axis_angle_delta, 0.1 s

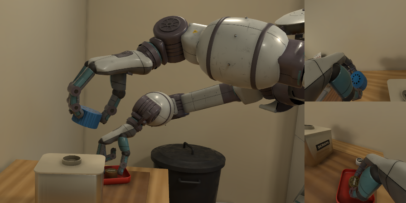R 728 -215 45, 14 36 -92, 93 -36 0, 23, tips 21 27 153, 22 86 155, 9 55 79. L 907 171 344, 35 -6 -93, -92 -19 -33, 51, tips 22 -19 153, 30 -92 155, 6 -89 153. Camera 1112 974 528, -40 -90 -19, -92 39 6

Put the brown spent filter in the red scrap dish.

right position: 0.0 0.0 -0.1; rotation: -0.12 0.07 0.99 0.2; gripper: 2.5; thumb: 0.0 -0.1 0.0; index: 0.0 0.1 0.0; middle: 0.0 0.0 0.0
left position: 0.0 0.0 0.0; gripper: 3.6; thumb: 0.2 -1.1 -0.1; index: -0.1 0.9 -0.1; middle: 0.0 0.0 0.1
